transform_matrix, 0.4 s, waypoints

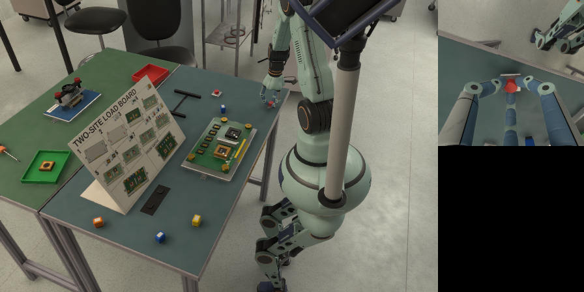R 149 -357 26, 0 0 -100, 37 93 0, 19, tips 0 -18 147, 15 9 147, -16 9 147. Base. Camera 106 986 987, 15 -71 -68, -98 -21 1
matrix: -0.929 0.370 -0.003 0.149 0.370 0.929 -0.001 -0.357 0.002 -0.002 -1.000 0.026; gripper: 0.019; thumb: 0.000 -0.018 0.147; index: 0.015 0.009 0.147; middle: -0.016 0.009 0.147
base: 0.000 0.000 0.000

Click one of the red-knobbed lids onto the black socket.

matrix: -0.929 0.371 -0.003 0.149 0.371 0.929 -0.001 -0.357 0.002 -0.002 -1.000 0.028; gripper: 0.001; thumb: 0.000 0.003 0.136; index: -0.012 -0.007 0.128; middle: 0.012 -0.007 0.128
